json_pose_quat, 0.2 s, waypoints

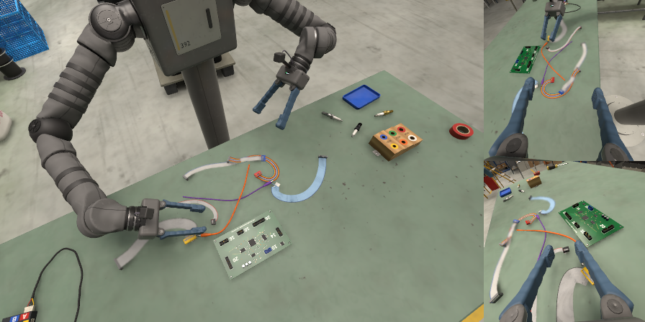R 608 -288 52, 31 80 -52, 91 -41 -8, 46. L 464 54 153, 19 -76 -63, -96 1 -29, 124. Camera 898 -252 692, -51 22 -83, 51 85 -9
{"right": {"position": [0.608, -0.288, 0.052], "rotation": [0.296, -0.741, -0.457, -0.392], "gripper": 0.046}, "left": {"position": [0.464, 0.054, 0.153], "rotation": [0.196, 0.590, -0.682, 0.385], "gripper": 0.124}}

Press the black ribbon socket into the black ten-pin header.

{"right": {"position": [0.608, -0.287, 0.049], "rotation": [0.299, -0.704, -0.497, -0.409]}}
